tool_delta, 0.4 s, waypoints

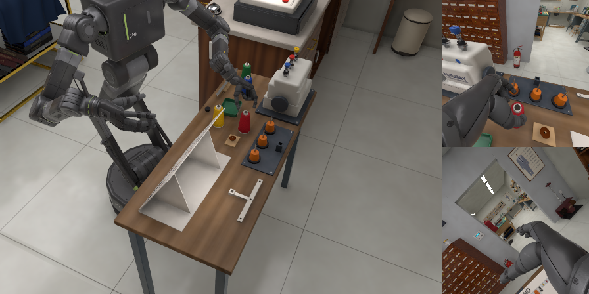R -199 753 904, 92 7 38, 38 -6 -92, 96, tips 15 -12 123, 21 106 124, 4 106 125, -13 107 122, -28 104 102. L 144 1098 1338, 8 80 -60, -99 0 -14, 36, tips 15 -12 124, 15 -82 125, 6 -44 74, -10 -40 66, -21 -39 59. Base. Camera 1240, 2 71 70, 100 -3 0

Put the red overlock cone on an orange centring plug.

R500500500 L470501540499500501499t501500500i500500499m500500500r500500500l500500500 B500500500
